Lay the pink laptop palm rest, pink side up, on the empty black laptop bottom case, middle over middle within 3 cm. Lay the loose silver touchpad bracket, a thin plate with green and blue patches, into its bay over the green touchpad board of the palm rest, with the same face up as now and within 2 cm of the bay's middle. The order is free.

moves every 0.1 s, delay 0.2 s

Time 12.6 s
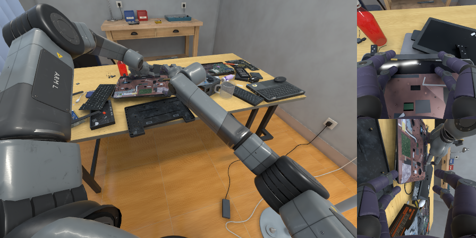C542 R484593430455548576489413548085t522447676i522552676m478552676r478448676e563586287 L440608486494562578600500508100t522560676i522440676m478440676r478559676e426521340

L511503485500510501500
L510503486500509501500
L509503487499508501500
L508503489499507501500r500502500
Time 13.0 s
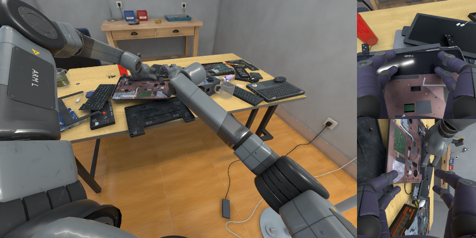C542 R484593430455548576489413548085t522447676i522552676m478552676r478448676e563586287 L445608479504562578600501494100t522560676i522440676m478440676r478559676e417520336

L504503493
hold
Lr500503500
hold
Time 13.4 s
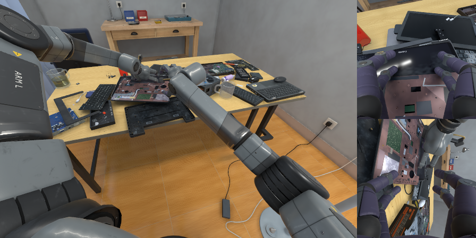C542 R484593431455548576489413548085t522447676i522552676m478552676r478448676e563586287 L449609475511562578599501485100t522560676i522440676m478440676r478559676e411521333

R500500501500499500500 L499501500t500495500i500504500m500504500r500497500
R503501504499497500500 L499492500t500488500i500511500m500511500r500489500
R506501507499495500500 L498483498499500500500t500489500i500512500m500512500r500488500
R507499508499494499500 L492483494497498495500t500493500i500512500m500512500r500488500
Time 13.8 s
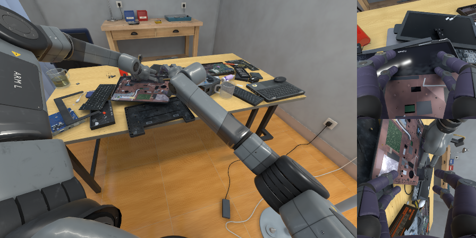C542 R484593431455548575488413548085t522447676i522552676m478552676r478448676e563586287 L449608474511563577599501484095t522557676i522443676m478442676r478558676e411521333

R507498507499494499500 L485491489495495489500t500491500i500512500m500512500r500488500
L480498487494494486500t500489500i500512500m500512500r500488500
R501500501500499500500 L480500486493493486500t500488500i500512500m500512500r500488500
L480500486492493486500t500488500i500513500m500512500r500488500
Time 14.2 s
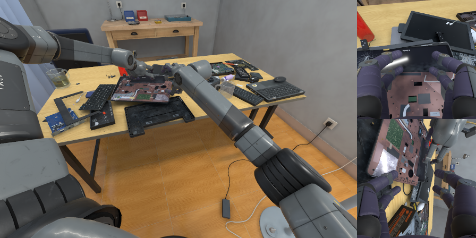C542 R487593434449550570483414548085t522447676i522552676m478552676r478448676e562581289 L444603471514565575599490490066t522543676i522458676m478458676r478542676e404522329

L481499485492493486500t500488500i500513500m500513500r500488500
L480500484491493486500t500488500i500513500m500513500r500488500
R499500500 L480500484491492486500t500498499i500502499m500502499r500498499
L479500484491492487500t500493498i500511497m500511497r500489497
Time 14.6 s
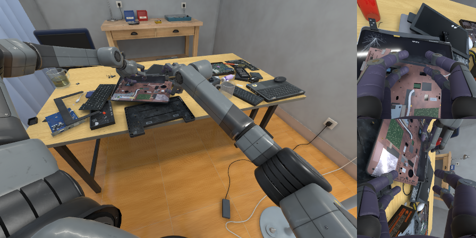C542 R487593434449549570483414548085t522447676i522552676m478552676r478448676e562580289 L436603464521570568595468503034t522527676i522474676m478473676r478527676e392529322

L480499484491492487500t500496500i500504500m500504500r500496500
L480498484491492487500t500497501
L480498484490492488500i500499501m500499501r500502501
L479498483489492488500t500492497i500513495m500513495r500487495
